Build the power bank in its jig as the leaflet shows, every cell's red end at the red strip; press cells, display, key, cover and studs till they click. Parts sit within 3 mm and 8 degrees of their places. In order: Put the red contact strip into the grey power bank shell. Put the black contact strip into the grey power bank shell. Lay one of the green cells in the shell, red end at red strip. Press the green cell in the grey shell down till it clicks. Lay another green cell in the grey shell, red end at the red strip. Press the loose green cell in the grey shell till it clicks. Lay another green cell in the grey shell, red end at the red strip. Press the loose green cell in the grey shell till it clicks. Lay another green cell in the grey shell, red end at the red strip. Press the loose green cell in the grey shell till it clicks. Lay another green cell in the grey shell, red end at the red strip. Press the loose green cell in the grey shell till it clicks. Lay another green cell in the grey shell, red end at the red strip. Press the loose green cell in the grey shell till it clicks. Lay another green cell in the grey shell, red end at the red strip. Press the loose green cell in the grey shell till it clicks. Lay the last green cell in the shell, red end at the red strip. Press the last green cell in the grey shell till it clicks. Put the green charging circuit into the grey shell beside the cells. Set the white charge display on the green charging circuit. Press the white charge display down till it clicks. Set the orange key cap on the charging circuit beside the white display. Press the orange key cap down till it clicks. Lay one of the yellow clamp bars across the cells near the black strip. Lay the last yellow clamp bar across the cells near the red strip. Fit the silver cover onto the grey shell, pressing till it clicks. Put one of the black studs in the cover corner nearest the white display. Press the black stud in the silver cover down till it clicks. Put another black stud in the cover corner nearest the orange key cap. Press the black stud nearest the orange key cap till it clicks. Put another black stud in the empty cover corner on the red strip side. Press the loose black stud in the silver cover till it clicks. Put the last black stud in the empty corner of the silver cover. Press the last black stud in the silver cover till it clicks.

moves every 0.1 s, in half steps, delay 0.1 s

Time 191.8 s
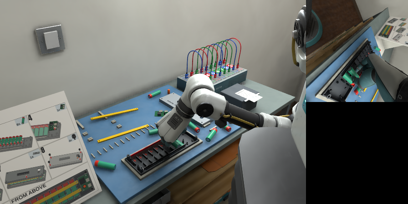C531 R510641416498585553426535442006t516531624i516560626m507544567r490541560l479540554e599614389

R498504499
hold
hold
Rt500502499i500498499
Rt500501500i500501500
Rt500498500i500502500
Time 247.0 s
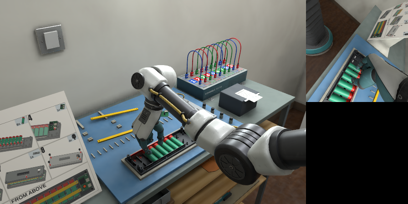C531 R497636406528594520424534444019t515528625i513580627m506544574r490540566l478539560e541593347

R514476516504534497500i501491499
R524478529507552495500i501487499
R529474538509566495500
R531472540508572497500
R531472538508572499500i500498499
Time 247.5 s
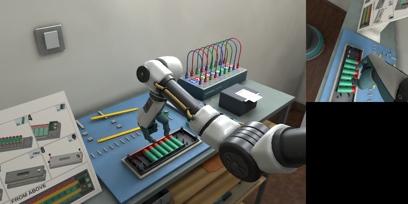C531 R502630413538592510409539484015t515526625i515569626m506543574r490540566l478539560e545592350

R531472538510572501500
R533474539510574501500
R535476537510574501500
R537478537510574501500
R542480536510572503500
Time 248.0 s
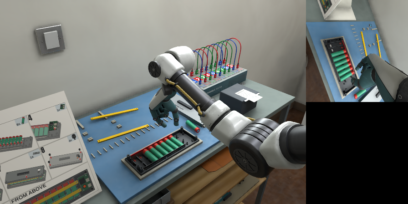C531 R511625423538592493418537543014t515526625i515568625m506543574r490540566l478539560e551593352

R546484536510572503500
R550490535510572501500
R552496531510574499500
R557500528512574500500
R559504526512572500500
